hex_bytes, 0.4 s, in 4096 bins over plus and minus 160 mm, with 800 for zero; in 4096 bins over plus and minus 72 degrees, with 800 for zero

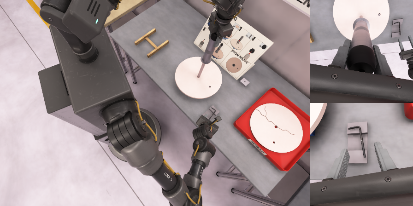R 294 1003 261, 44 72 54, 77 0 -63, 50. L 254 668 553, 0 100 0, 34 0 -94, 41. Base. Camera 1086, -3 94 34, 100 3 0

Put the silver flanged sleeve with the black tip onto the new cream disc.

8008008008008008008A9802806AD3800800800B75800800800
